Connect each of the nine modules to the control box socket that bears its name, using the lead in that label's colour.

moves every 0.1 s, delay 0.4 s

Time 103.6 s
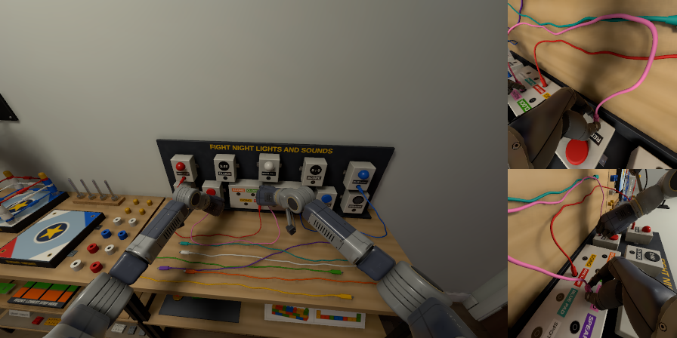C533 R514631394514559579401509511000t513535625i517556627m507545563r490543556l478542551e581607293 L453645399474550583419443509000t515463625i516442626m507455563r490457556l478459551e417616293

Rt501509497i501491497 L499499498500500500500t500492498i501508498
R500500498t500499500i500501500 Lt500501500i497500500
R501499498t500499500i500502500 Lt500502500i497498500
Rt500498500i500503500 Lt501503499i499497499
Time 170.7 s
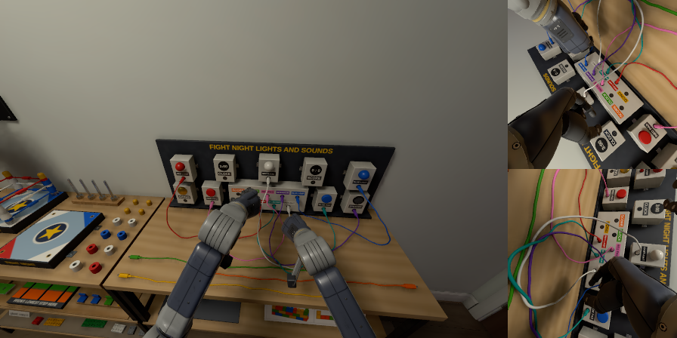C533 R542637354556566551432500574007t515531625i516563625m506544574r490540566l478539560e564640253 L485604359457532584410477463008t516470625i516437625m506456574r490460566l479461560e450636276

R513500483501513501500 L451513489501484494500
R513500484501513501500 L450514490501484494500
R513501484501512501500 L450515491501484494500
R513501484501512501500 L451516491501485494500
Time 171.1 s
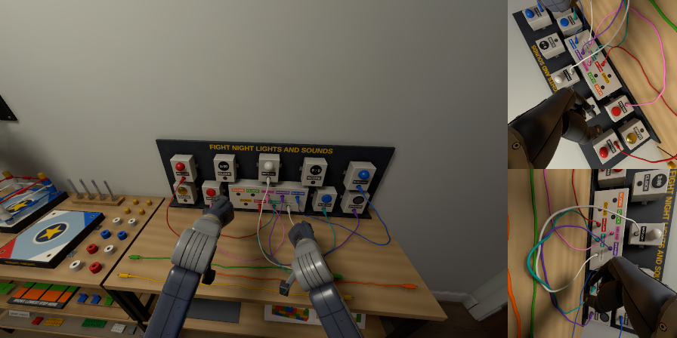C533 R548637344565567537453496588007t515531625i516563625m506544574r490540566l478539560e560642245 L460609352439536571421487440008t516470625i516437625m506456574r490460566l479461560e446642258

R513501485501512501500 L451516491501485494500
R513501485501511501500 L450516491501484494500
R513501486501511501500 L451518492501484494500
R513501487501512500500 L452519493502484494500
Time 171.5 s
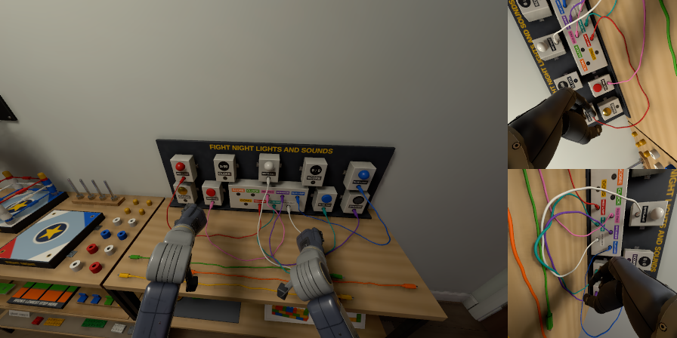C533 R554638336569567525471494596007t515531625i516563625m506544574r490540566l478539560e559643241 L438616348428542556437495423008t516470625i516437625m506456574r490460566l479461560e446643247

R512502488500513499500 L453521495502484494500
R512504491499514499500 L455525497501484493500
R511507495499515497500 L460531499501483493500
R509513499498516494500 L467536502502483493500
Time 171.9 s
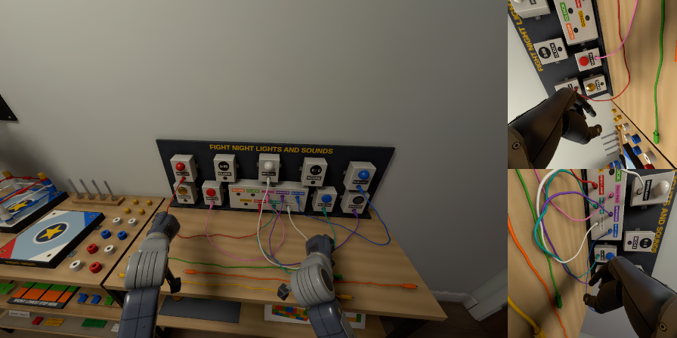C533 R560638330572568514488492599007t515531625i516563625m506544574r490540566l478539560e558643238 L416624344421548538457502410008t516470625i516437625m506456574r490460566l479461560e448643241

R506517500499514493500 L476537503502485495500
R504520500500510494500 L484533502501490497500
R503517499501506495500 L492522500500495498500
L498509499500498499500
